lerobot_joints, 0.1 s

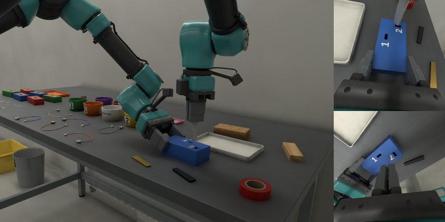R joints -10 42 87 156 -56 46, 642 -81 119, 1 0 -100, -38 -93 0, 4. L joints -6 52 92 65 45 51, 637 -2 32, 11 -87 -47, -99 -13 0, 60. Camera 161 -533 278, 63 74 -22, 76 -64 3
{"right_j1.pos": -9.8, "right_j2.pos": 42.2, "right_j3.pos": 86.8, "right_j4.pos": 155.9, "right_j5.pos": -56.3, "right_j6.pos": 46.2, "right_grip.pos": 4, "left_j1.pos": -5.9, "left_j2.pos": 51.6, "left_j3.pos": 91.6, "left_j4.pos": 64.9, "left_j5.pos": 45.4, "left_j6.pos": 50.5, "left_grip.pos": 64}

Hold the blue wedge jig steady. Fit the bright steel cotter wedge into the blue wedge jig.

{"right_j1.pos": -9.4, "right_j2.pos": 41.8, "right_j3.pos": 87.7, "right_j4.pos": 155.8, "right_j5.pos": -55.8, "right_j6.pos": 37.0, "right_grip.pos": 0, "left_j1.pos": -5.9, "left_j2.pos": 51.6, "left_j3.pos": 91.6, "left_j4.pos": 64.9, "left_j5.pos": 45.4, "left_j6.pos": 50.5, "left_grip.pos": 53}
